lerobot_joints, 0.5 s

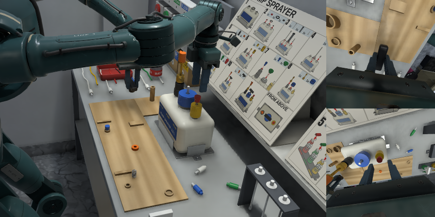R joints 99 16 -99 63 -80 89 -135, 574 -99 229, 0 -1 -100, 0 -100 1, 40. L joints 91 43 -111 98 88 -70 145, 465 210 85, 0 1 -100, -100 1 0, 21. Torso joints 410. Base. Camera 120 -933 689, 33 80 -50, 94 -35 7
{"right_j1.pos": 98.7, "right_j2.pos": 16.4, "right_j3.pos": -98.8, "right_j4.pos": 62.6, "right_j5.pos": -79.8, "right_j6.pos": 88.8, "right_j7.pos": -134.7, "right_grip.pos": 36, "left_j1.pos": 91.2, "left_j2.pos": 43.2, "left_j3.pos": -111.1, "left_j4.pos": 98.2, "left_j5.pos": 87.8, "left_j6.pos": -70.5, "left_j7.pos": 144.8, "left_grip.pos": 19, "t1.pos": 410.1, "forward.pos": 0.0, "left.pos": 0.0, "turn_left.pos": 0.0}

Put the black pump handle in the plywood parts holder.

{"right_j1.pos": 98.9, "right_j2.pos": 16.5, "right_j3.pos": -98.7, "right_j4.pos": 62.7, "right_j5.pos": -79.7, "right_j6.pos": 88.8, "right_j7.pos": -134.7, "right_grip.pos": 36, "left_j1.pos": 85.3, "left_j2.pos": 41.3, "left_j3.pos": -112.6, "left_j4.pos": 94.4, "left_j5.pos": 83.6, "left_j6.pos": -65.2, "left_j7.pos": 144.9, "left_grip.pos": 11, "t1.pos": 409.4, "forward.pos": 0.0, "left.pos": 0.0, "turn_left.pos": 0.0}
